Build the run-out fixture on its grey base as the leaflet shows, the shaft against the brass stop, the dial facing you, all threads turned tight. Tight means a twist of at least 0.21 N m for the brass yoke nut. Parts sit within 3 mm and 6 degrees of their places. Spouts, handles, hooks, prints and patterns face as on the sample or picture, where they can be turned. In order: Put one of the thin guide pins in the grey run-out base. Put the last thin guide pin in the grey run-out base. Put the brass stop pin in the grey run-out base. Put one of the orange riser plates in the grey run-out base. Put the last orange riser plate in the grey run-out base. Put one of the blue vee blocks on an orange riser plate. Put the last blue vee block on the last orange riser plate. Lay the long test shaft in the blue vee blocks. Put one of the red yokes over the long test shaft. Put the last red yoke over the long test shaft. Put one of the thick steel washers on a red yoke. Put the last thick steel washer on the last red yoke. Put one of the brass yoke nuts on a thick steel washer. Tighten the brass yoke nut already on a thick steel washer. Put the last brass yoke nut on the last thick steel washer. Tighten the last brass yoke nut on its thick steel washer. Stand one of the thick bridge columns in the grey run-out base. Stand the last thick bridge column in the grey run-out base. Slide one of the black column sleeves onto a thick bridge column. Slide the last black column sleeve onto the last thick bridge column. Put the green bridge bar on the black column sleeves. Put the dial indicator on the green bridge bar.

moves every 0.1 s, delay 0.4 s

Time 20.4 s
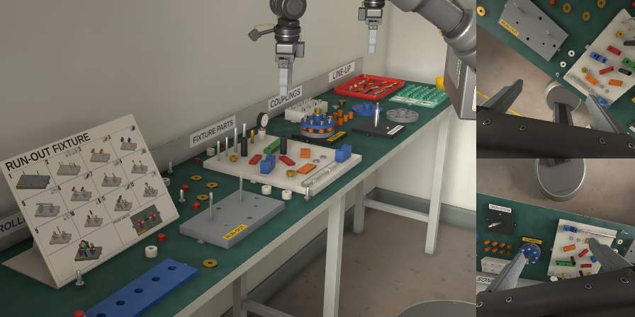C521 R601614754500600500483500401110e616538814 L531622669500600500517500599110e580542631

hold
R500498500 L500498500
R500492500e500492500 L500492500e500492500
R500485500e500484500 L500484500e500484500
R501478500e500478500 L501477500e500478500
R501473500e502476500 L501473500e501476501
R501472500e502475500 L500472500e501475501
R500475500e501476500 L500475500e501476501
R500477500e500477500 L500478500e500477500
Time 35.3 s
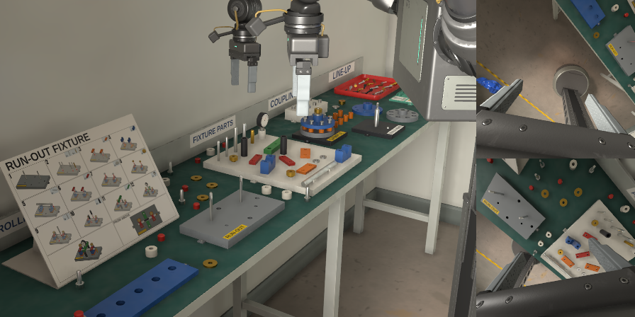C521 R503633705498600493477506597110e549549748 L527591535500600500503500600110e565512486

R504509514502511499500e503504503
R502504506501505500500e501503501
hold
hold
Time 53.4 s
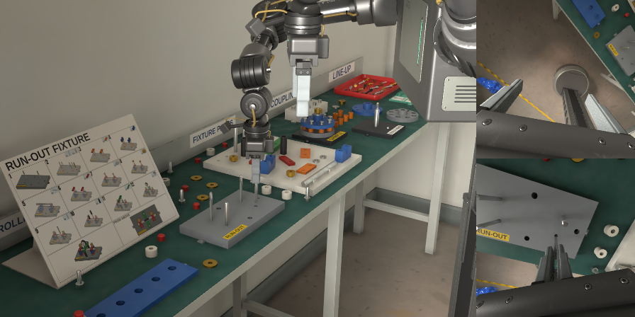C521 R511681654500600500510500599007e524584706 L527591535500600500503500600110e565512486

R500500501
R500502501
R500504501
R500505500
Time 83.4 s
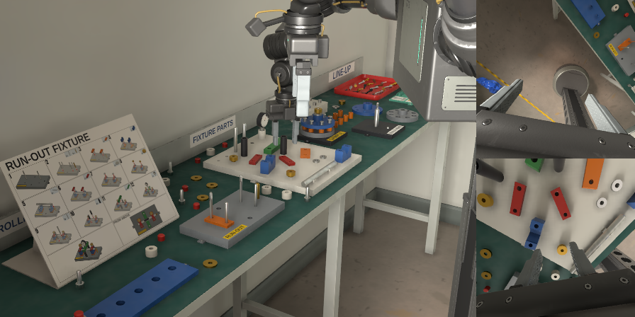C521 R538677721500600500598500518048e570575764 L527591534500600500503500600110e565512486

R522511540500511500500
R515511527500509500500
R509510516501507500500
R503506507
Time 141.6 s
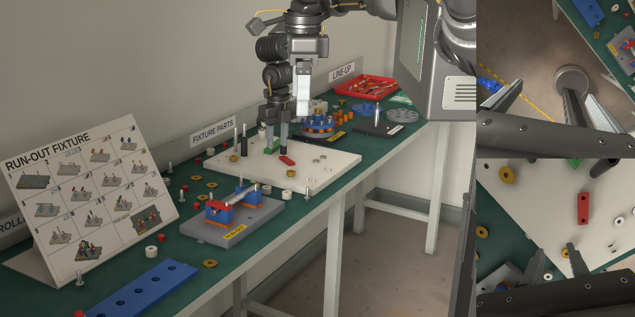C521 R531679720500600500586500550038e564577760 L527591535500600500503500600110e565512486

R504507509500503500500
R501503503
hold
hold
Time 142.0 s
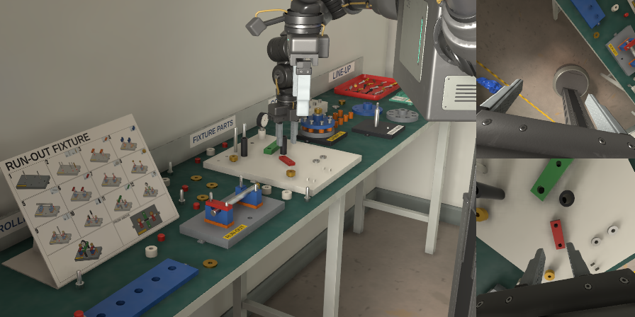C521 R538684734500600500591500542038e574577766 L527591535500600500503500600110e565512486

hold
R500503500
R500507499
R500513499
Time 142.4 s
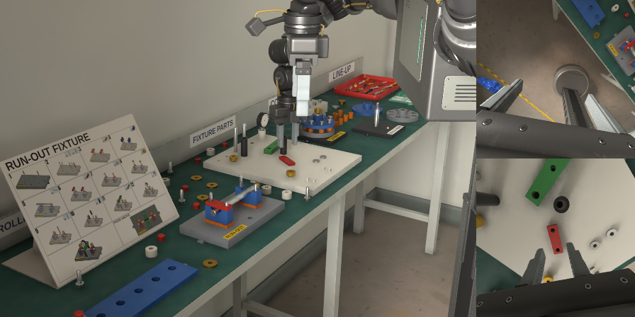C521 R538685735500600500591500541038e575578766 L527591534500600500503500600110e565512486

R500518499
R500522500
R500523500
R500518500
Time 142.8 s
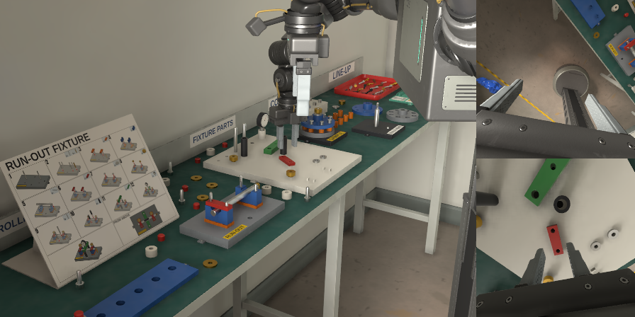C521 R538688734500600500591500541038e574579765 L527591534500600500503500600110e565512486

R500513500
R501507500
R500503500
hold
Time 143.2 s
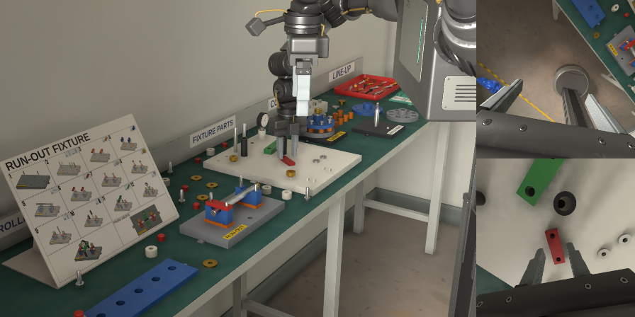C521 R538696734500600500591500541038e571584763 L527591534500600500503500600110e565512486

hold
R500500500500500500462
hold
hold
hold
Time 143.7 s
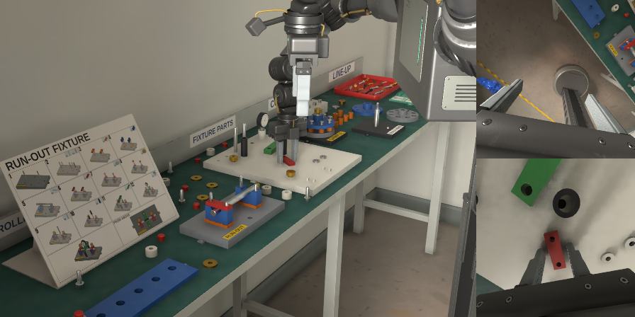C521 R538698734500600500591500541038e571585763 L527591534500600500503500600110e565512486

hold
hold
hold
hold
R500494499
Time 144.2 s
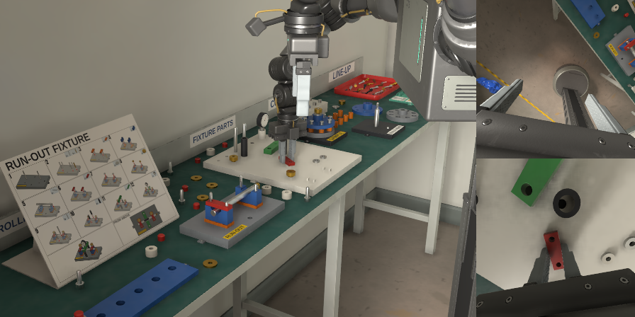C521 R538698734500600500591500541021e571585763 L527591534500600500503500600110e565512486

R499488496
R494480486500498500500
R489476474500496500500
R484476462500493500500e474492487
R481479454500491500500e466493481
R480482450500490500500
R480485450500491500500
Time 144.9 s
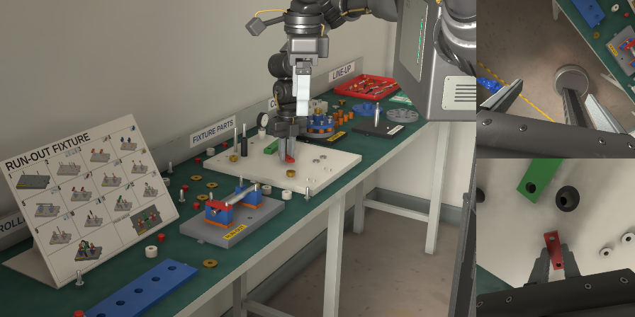C521 R537693731500600500590500543021e569582762 L527591535500600500503500600110e565512486

R480486450500491500500
R480487449500490500500
R480487450500490500500e463496463
R479487449500491500500e464494460
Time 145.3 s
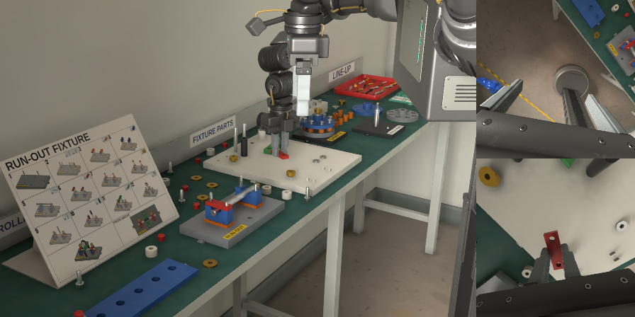C521 R529685713500600500585500553021e555581754 L527591534500600500503500600110e565512486

R480487450500491500500e467493459
R480488449500490500500
R480488450500490500500
R480490450500491500500
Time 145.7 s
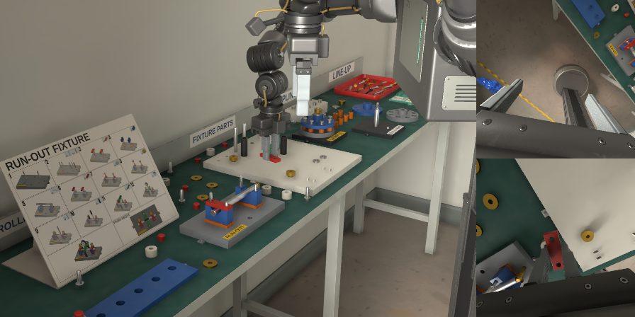C521 R520679692500600500576500564021e539580738 L527591535500600500503500600110e565512486

R481493454500491500500
R484497459499491500500
R490503474499492500500
R495508488500494501500
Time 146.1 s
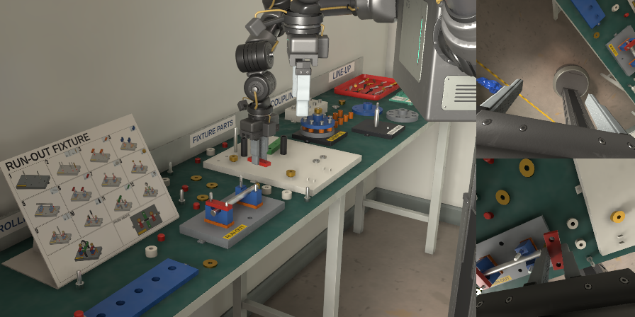C521 R512675672500600500567500574021e528578720 L527591534500600500503500600110e565512486

R499507498
hold
hold
hold
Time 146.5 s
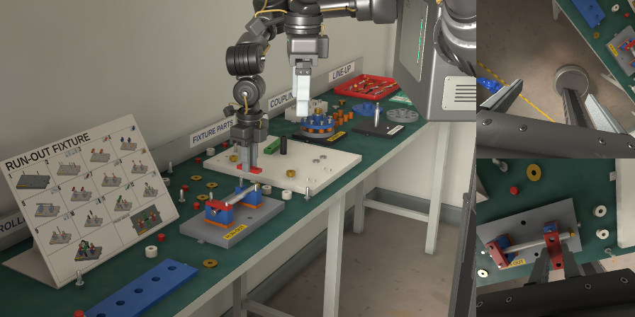C521 R506675658500600500558500581021e523579709 L527591534500600500503500600110e565512486

R500500499
hold
R501502500
R501503501
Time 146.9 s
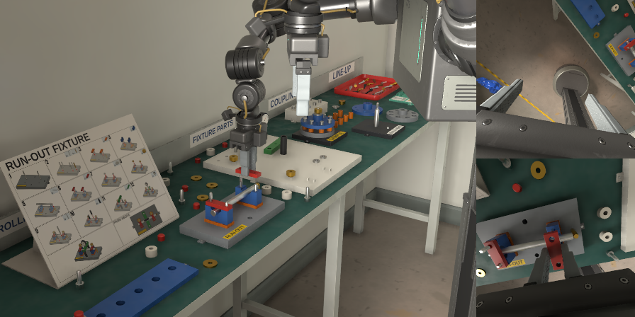C521 R506676658499600500557500582021e523580709 L527591535500600500503500600110e565512486

R501505501
R500505500
R500506500
R500505500
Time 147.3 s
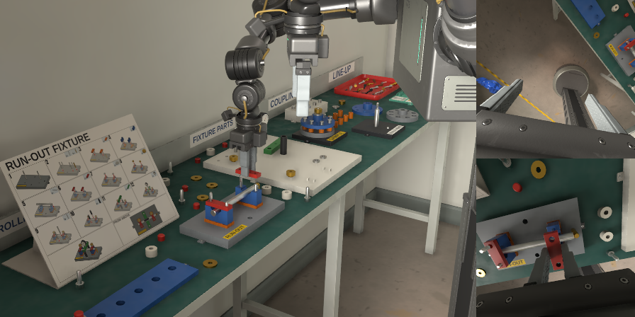C521 R506677657499600500557500582021e524580709 L527591534500600500503500600110e565512486

R500505500
R500505500
R500506500
R500506500
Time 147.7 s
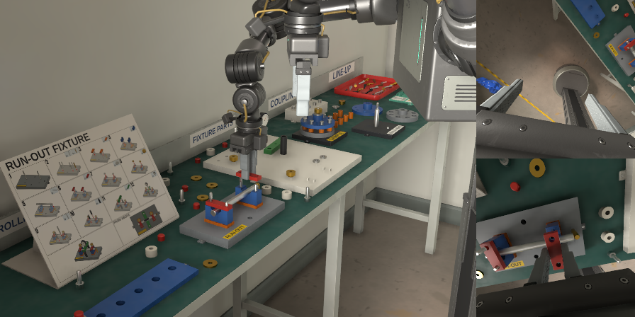C521 R506679657500600500557500582021e524582708 L527591534500600500503500600110e565512486

R500506500
R500505500
R500505500
R500505500
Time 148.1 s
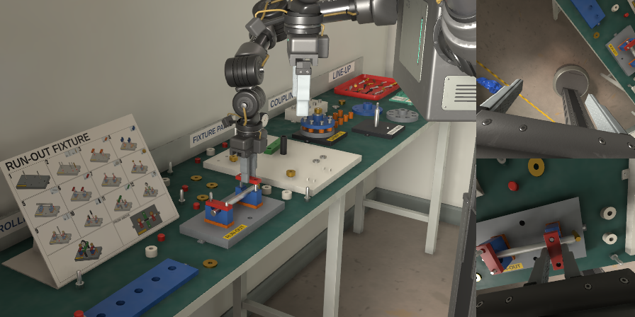C521 R506681657500600500557500582021e524584708 L527591534500600500503500600110e565512486

R501506500
R501506500
R501506500
hold
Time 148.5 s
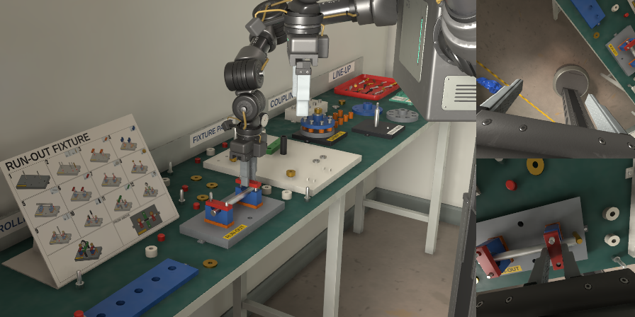C521 R506684657499600500557500582021e524585707 L527591534500600500503500600110e565512486

R500501500
R500499500
hold
hold
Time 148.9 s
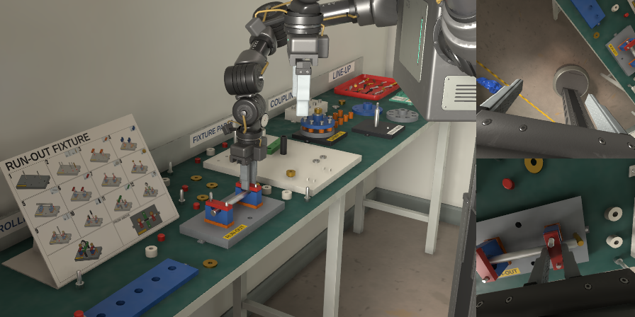C521 R507686657500600500557500582021e524587707 L527591534500600500503500600110e565512486

hold
hold
hold
R500500500500500500513
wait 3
R500498500
R500492500
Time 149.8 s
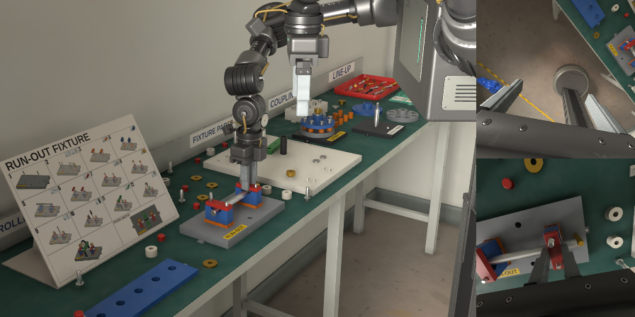C521 R506686657499600500557500582021e524587707 L527591534500600500503500600110e565512486

R501482502
R505469507
R511464515500499499504
R520469529500497499500
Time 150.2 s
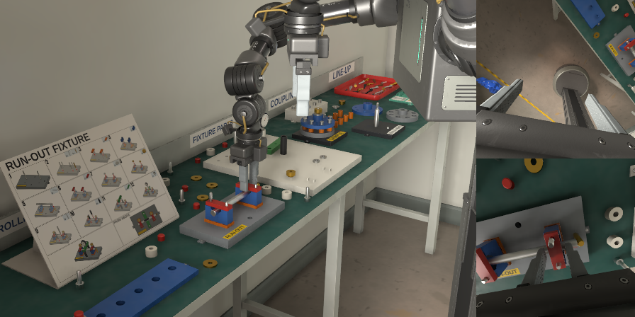C521 R506686657499600500557500582034e524586707 L527591534500600500503500600110e565512486

R527479540500494500500
R532491547500491500500
R533501548500488499500
R533507547500487499500e529500545
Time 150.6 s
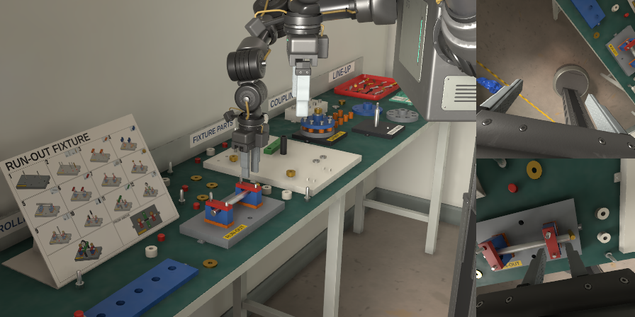C521 R509674661500600500556500583036e526578716 L527591534500600500503500600110e565512486

R533509546500488500500e532500543
R533510546500488500500
R533510547500488500500
R533510548500487500500
